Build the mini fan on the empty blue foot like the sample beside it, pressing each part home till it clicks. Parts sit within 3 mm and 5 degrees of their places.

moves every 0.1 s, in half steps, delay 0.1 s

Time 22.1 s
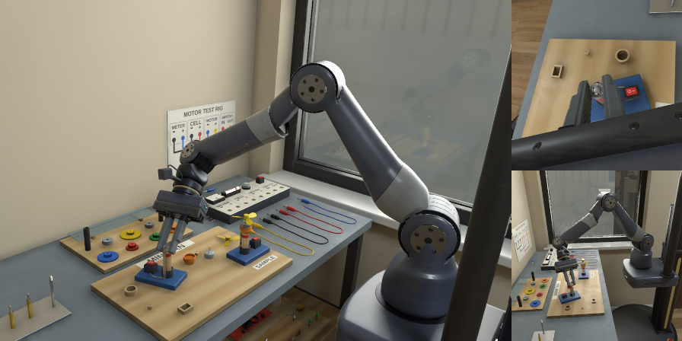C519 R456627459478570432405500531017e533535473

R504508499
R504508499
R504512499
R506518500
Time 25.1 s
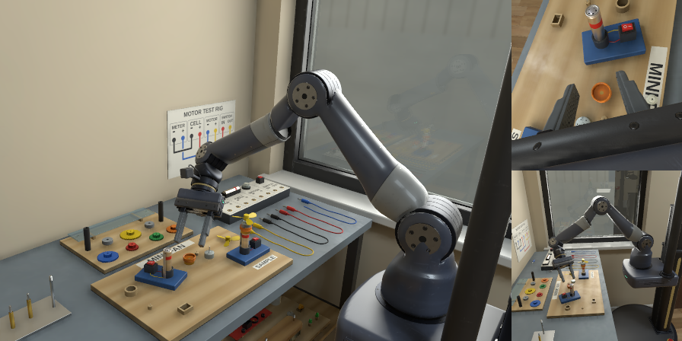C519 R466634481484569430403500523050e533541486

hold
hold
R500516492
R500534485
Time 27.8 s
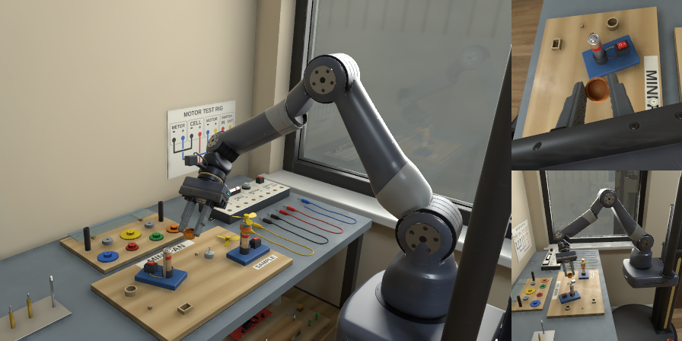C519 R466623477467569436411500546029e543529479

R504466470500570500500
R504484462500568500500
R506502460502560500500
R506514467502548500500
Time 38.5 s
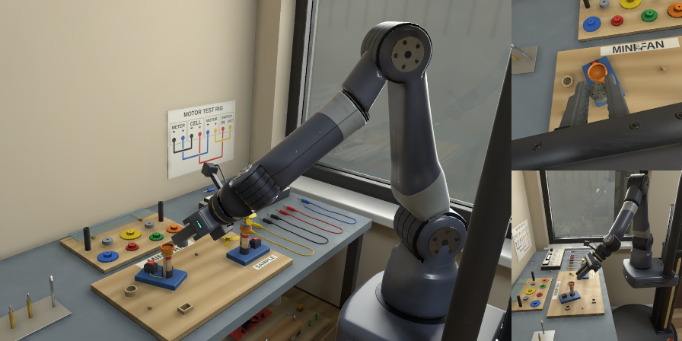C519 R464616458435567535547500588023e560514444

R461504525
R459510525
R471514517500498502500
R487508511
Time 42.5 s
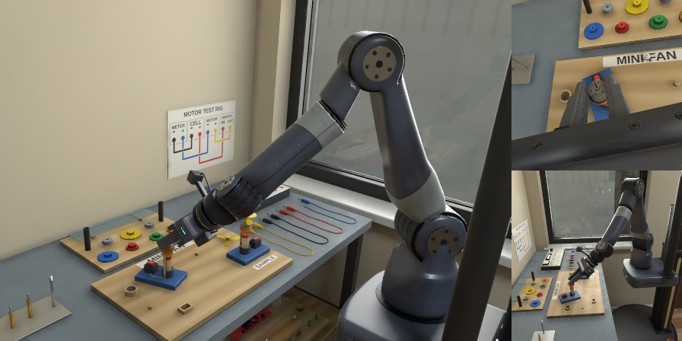C519 R456622462433565536547500588023e550519446

hold
R502500500498500500500
hold
hold
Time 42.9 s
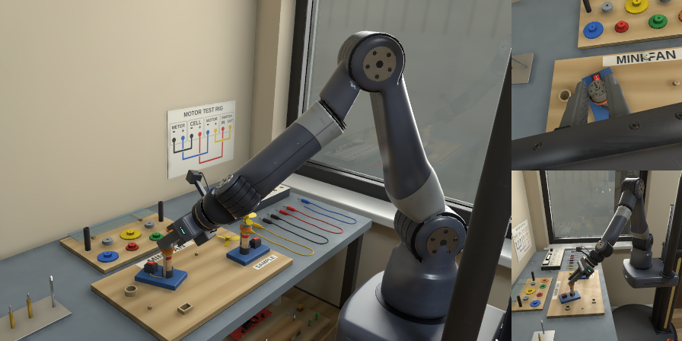C519 R456622462434566535547500588023e550518446

R502500500499500498510
R504500499499500498509
hold
hold
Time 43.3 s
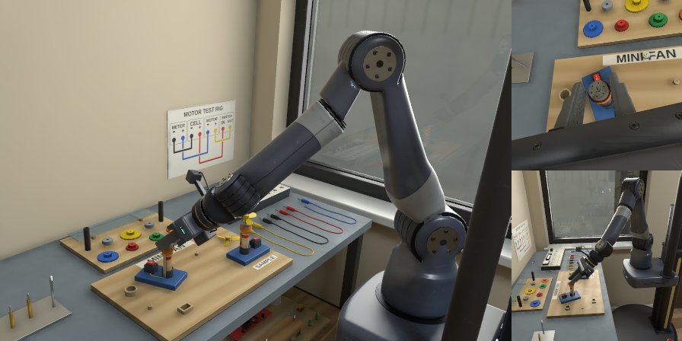C519 R456622462434567535547500588032e550518446

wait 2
R501494502
R501490502500502500500
R501492502
hold
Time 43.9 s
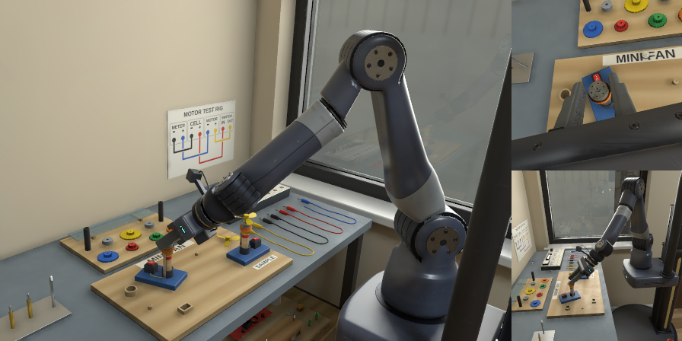C519 R456621462435567535547500588032e551518446

hold
R502498500500500500468
hold
hold
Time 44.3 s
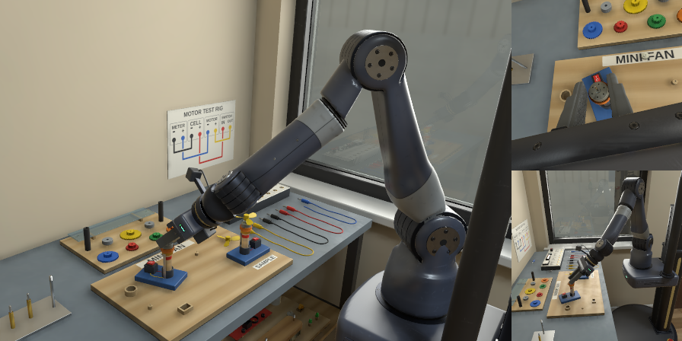C519 R456621462435567535548500588024e551518446

hold
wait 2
R501502502
R504506501
R504510501
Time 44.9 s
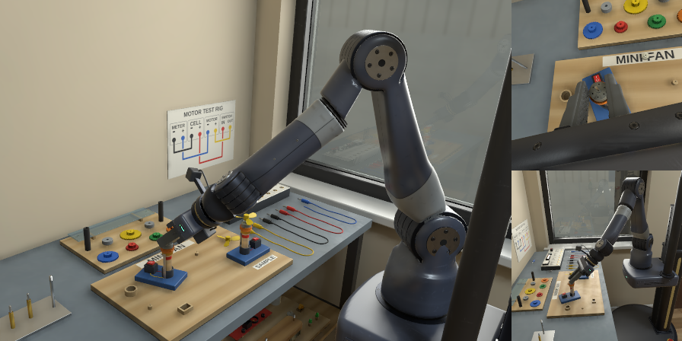C519 R456621462435567535547500588023e551518446

R504516501
R506520501
R506524501
R508528502
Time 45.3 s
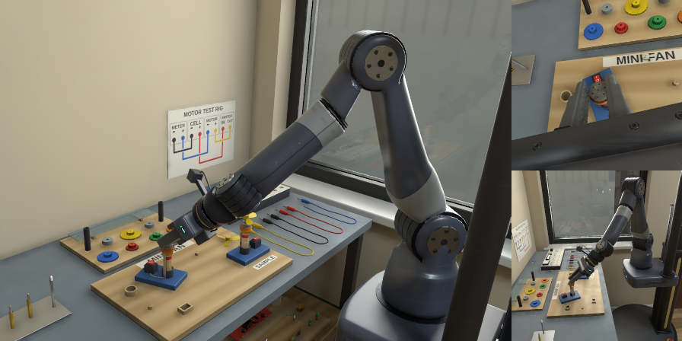C519 R456621462433565536547500588023e550518445

R508530500
R508534500
R510536501498500493500
R500500502498500500500
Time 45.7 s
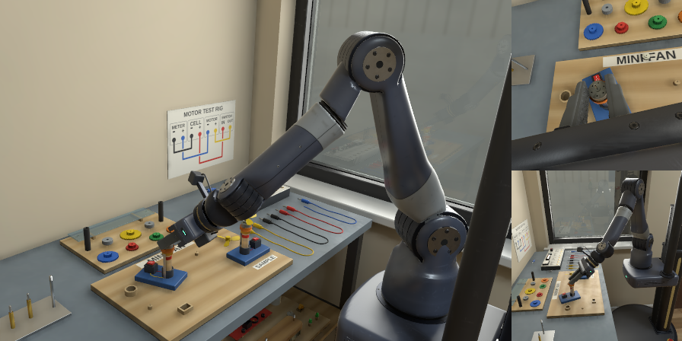C519 R456622462432564536547500588023e550519445

hold
hold
R502500500500500500500
hold
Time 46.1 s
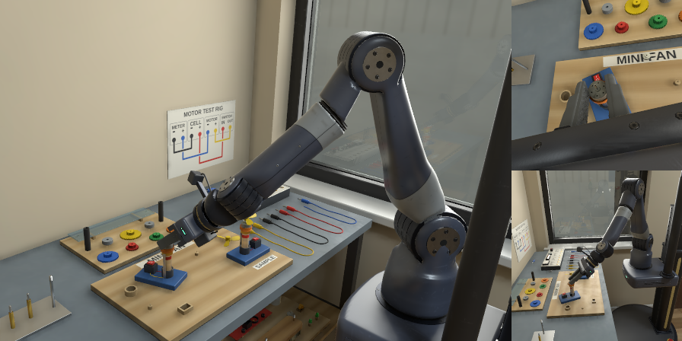C519 R456622462433565536547500588023e550519445

hold
R502500500500500500512
hold
hold
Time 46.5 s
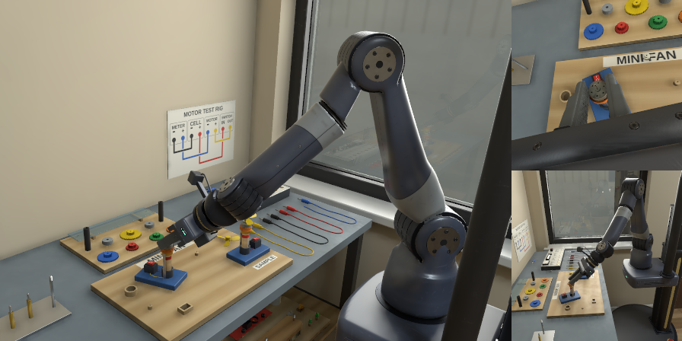C519 R456622462433564536547500588028e550519445

hold
hold
R501498502
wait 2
R502480500499500504495
R501458502498498508500
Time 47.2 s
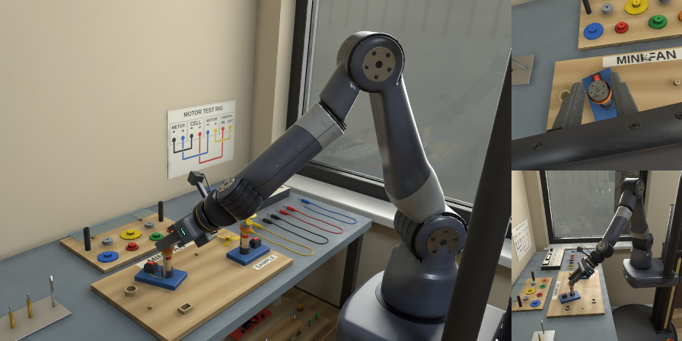C519 R456622462433565536547500588035e550519445

R502446515500488508500
R498450531501478504500
R495476550503466497500
R493510566505456489500
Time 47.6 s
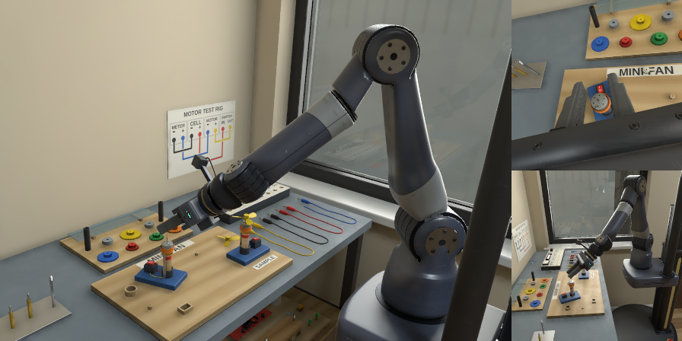C519 R455612466427561530539502592030e558515449

R493534568503446486500
R492546562503440486500
R494554556502438490500
R495560550500438494500
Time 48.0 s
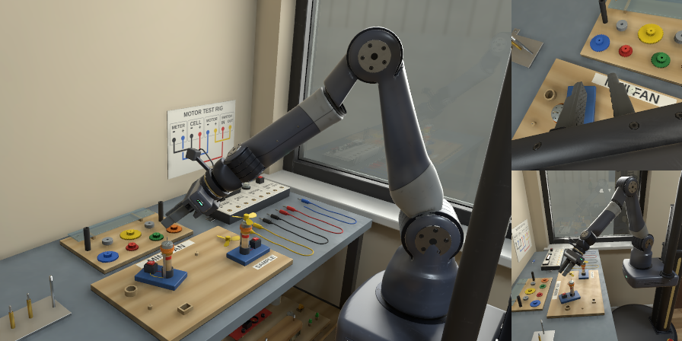C519 R453618479426568503502497600030e554517460

R497558543497446497500
R499554535496458499500
R502544525496470499500
R502532517498480500500
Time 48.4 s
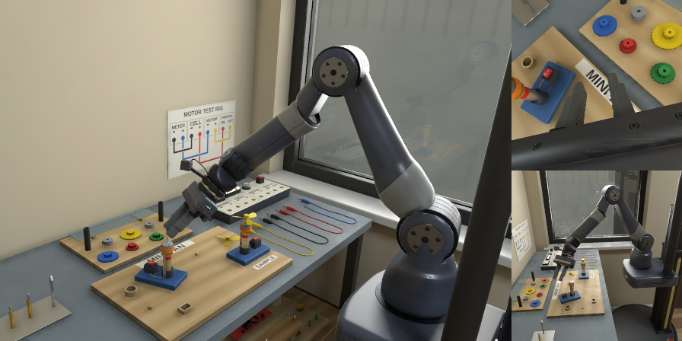C519 R452631489433570474463499593030e543528476

R500516508
hold
hold
hold
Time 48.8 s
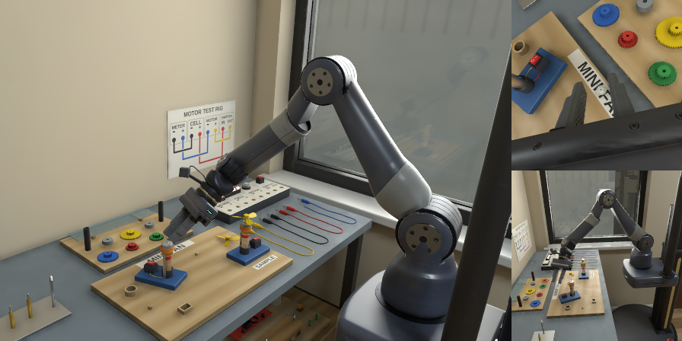C519 R452636492436569468455500589030e540532481

hold
hold
R502498499
hold
R502498499
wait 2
R495516497
R487534493498498500500
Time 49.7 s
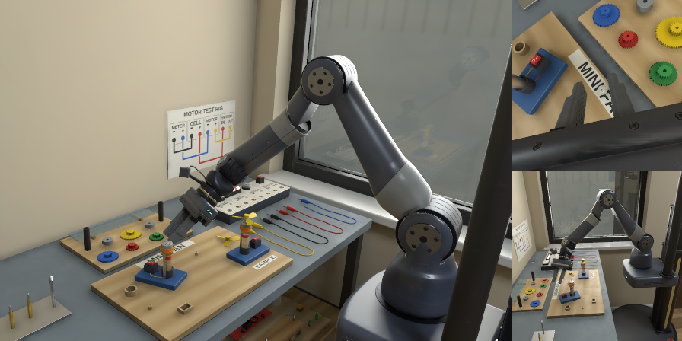C519 R452636491436569468455500589030e540532481

R489540493
R496530499
R502514500
hold
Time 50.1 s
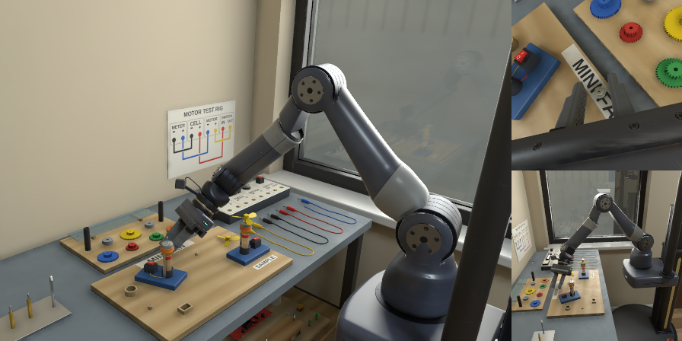C519 R450644490436569466454501589030e535537482

R502498499
hold
R502498500500500500497
R502498500
hold
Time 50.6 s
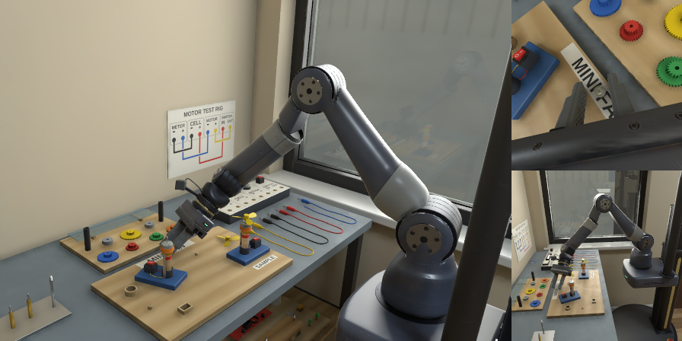C519 R450644490436570467454501589027e535537482

R502498499500500500497
hold
R502498500502500500497
hold
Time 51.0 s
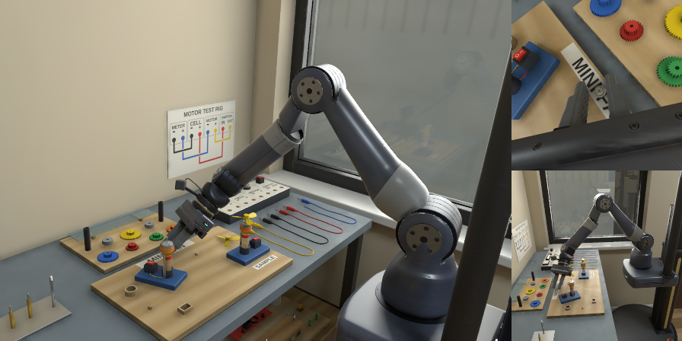C519 R450644490436570467454501589021e535537482

R502498500500500500497
hold
R502498500500500502497
hold
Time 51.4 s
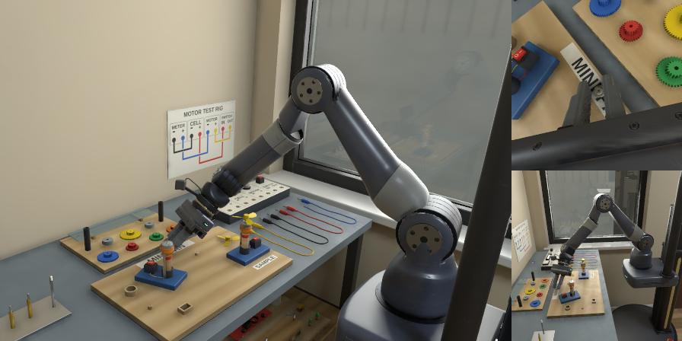C519 R450644490436570467454500589015e535537482

R502498499500500500497
hold
hold
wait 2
R502488500500500500493
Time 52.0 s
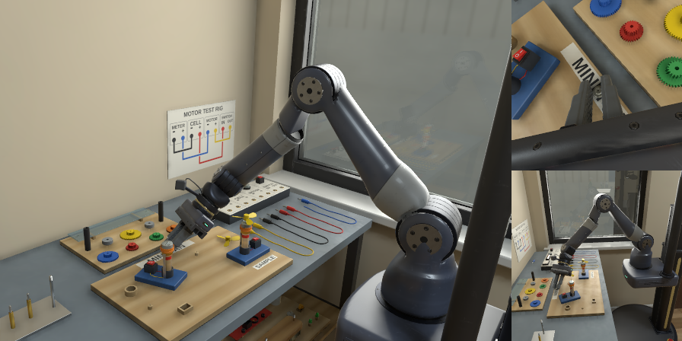C519 R450644490436570467454500589014e535537482

R502474500500502500493
R503456495500502500493
R506440485500504500500
R511424472500506500500
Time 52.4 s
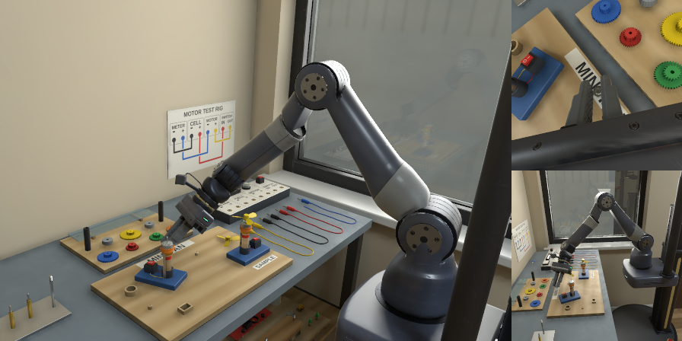C519 R450639490436570467455500589013e537534481

R517416459500508500500
R521420443500510500500
R524430432500510500500
R527444420500510502500
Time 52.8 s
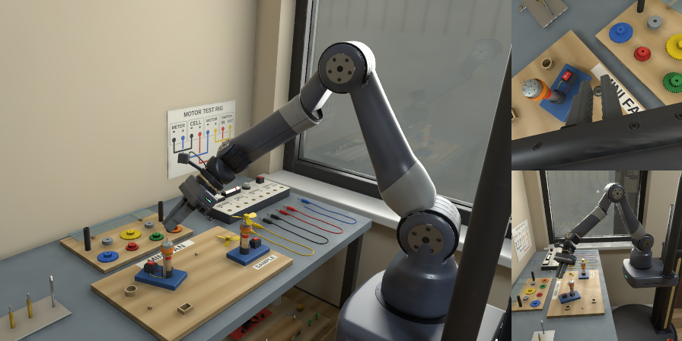C519 R453622482434570472461500592013e548523471

R528456414500510502500
R530472415500510500500
R528484423500508500500
R523496436500506500500
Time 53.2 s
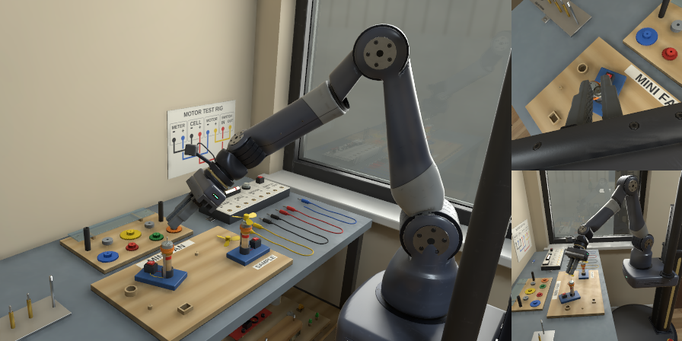C519 R459612464432569477468500595013e560515459

R516502453
R508504477
R503500495
R502500500
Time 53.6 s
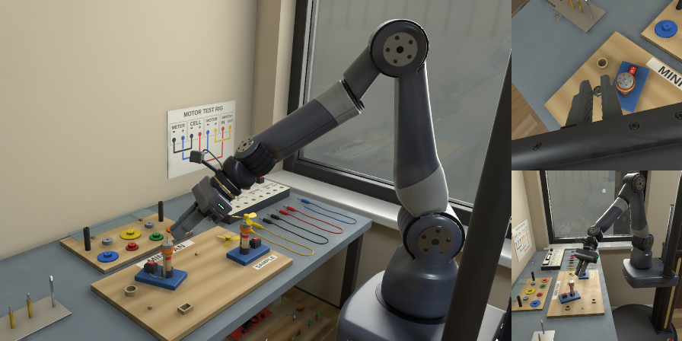C519 R462612453431569479471500596013e563513454

hold
R499500504
R484500521
R470502538
R469510540
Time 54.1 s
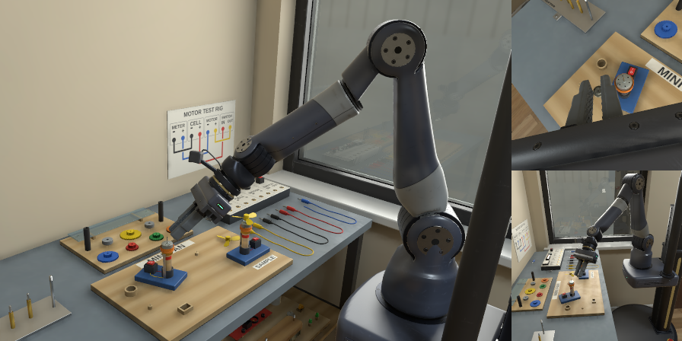C519 R460612455431569479470500596013e562513455

R478514529
R490508516
hold
R502498500
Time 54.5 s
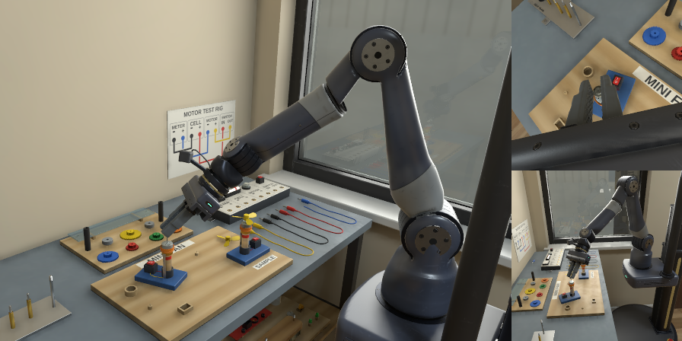C519 R455615461431569479470500596013e556516458

hold
hold
R502502500
R502506500
R502508500
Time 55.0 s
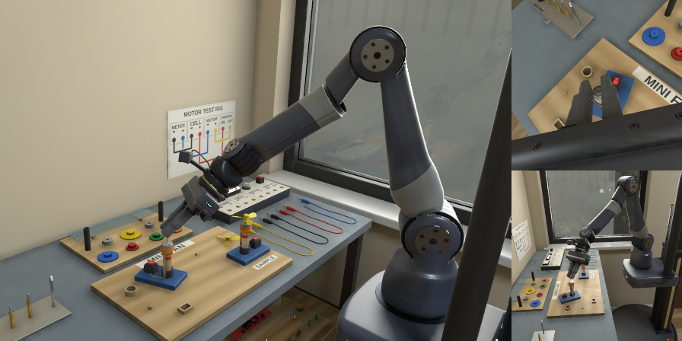C519 R455615461431569479470500596013e556516458

R502508500
hold
hold
hold
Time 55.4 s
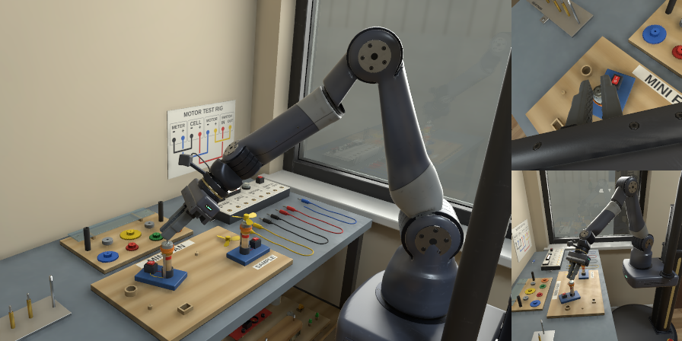C519 R455617461431569479470500596013e555516458

R502500500
R502504500
R502506500
R502506500
R502506500
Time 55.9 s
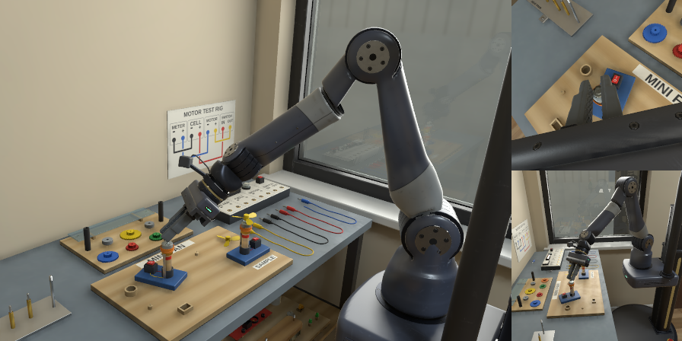C519 R455618461431569479470500596013e554517458

R502506500
R502506500
R502508500
R504512499
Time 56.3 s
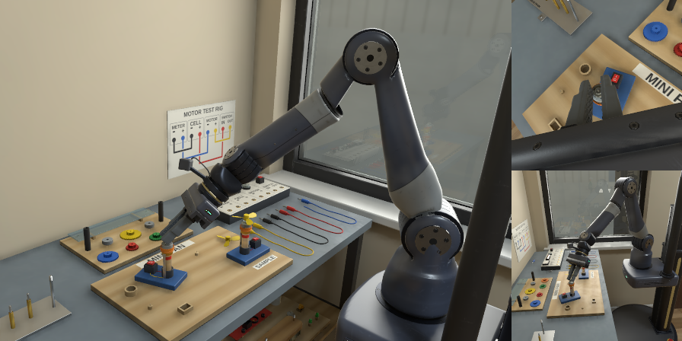C519 R455619461431569479470500596013e553517459

R504516499
R504518499
R506524500
R506528500
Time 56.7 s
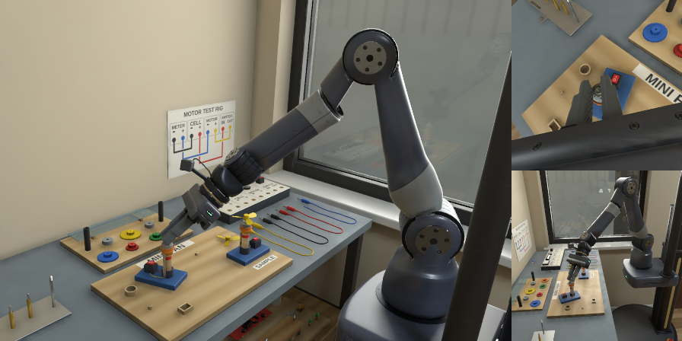C519 R455620461430568479471499596013e553517459

R500500500500500500500
R500498500501500496500
hold
hold
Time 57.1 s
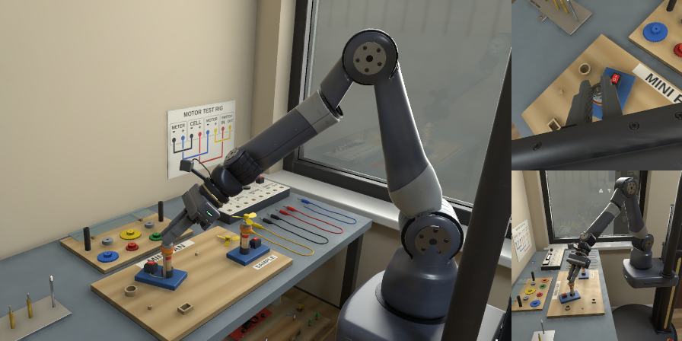C519 R455620461431569479470499595013e553518459

hold
hold
R502498500498500500512
R502498500499502498500
hold
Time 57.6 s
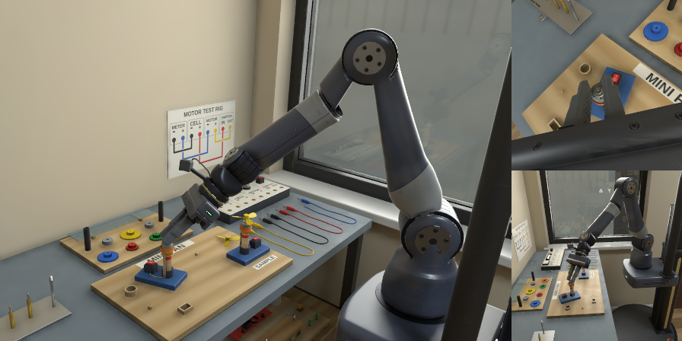C519 R455620461431569479470500596021e553517459

hold
R502500500
hold
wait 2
R502480500500500500503
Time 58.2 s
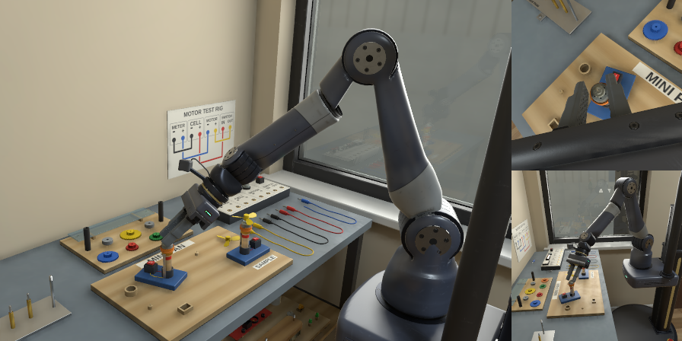C519 R455620461431570479471500596025e553517459

R505460503500498500500
R517454521500496502500
R532460543500494502500
R546470563500492500500
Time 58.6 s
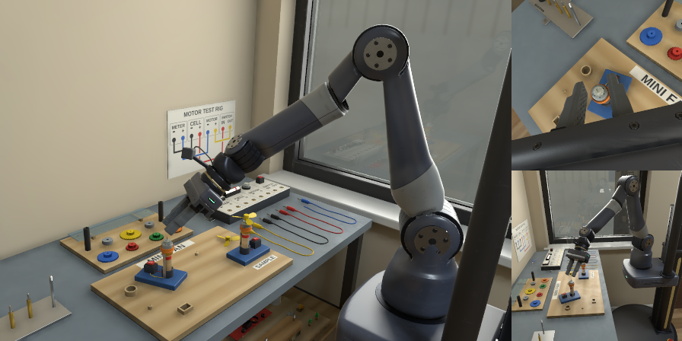C519 R457612464431569478469500595028e558515459

R553480574500490500500
R554492578500488502500
R554500578500486502500
R555510576500486500500
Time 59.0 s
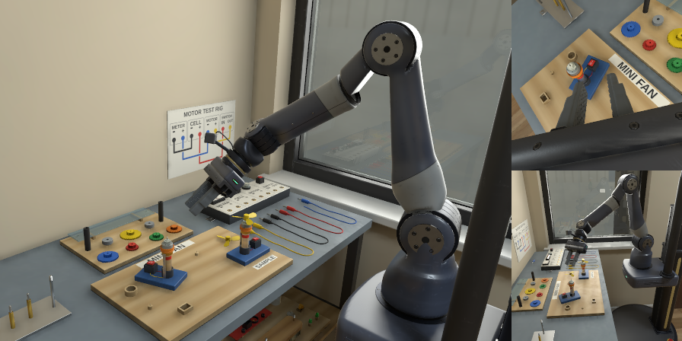C519 R468609480433568472462500592028e564514464

R555516576500486500500
R553526574500486502500
R550534571500486502500
R549546568500486500500
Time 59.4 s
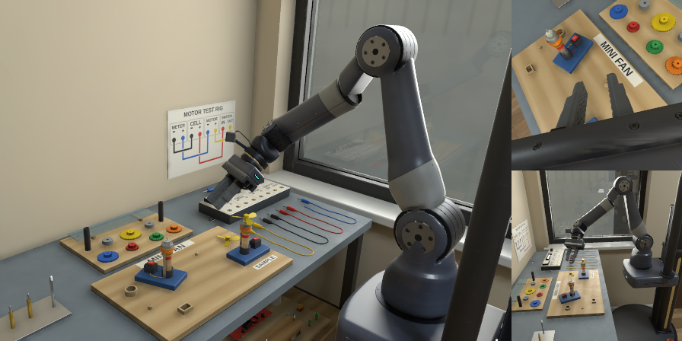C519 R480613496435568465452500588028e565516473

R544556561500486500500
R532564545500488502500
R523568531498492500500
R512556518500494500500
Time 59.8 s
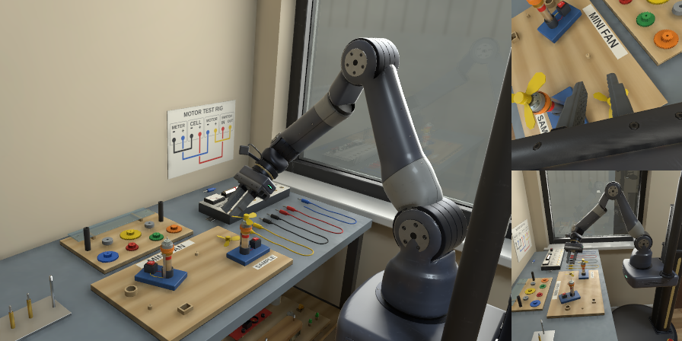C519 R488626508438567458444500583028e561522487

R506544508
R504524501
hold
R502498499500500500500
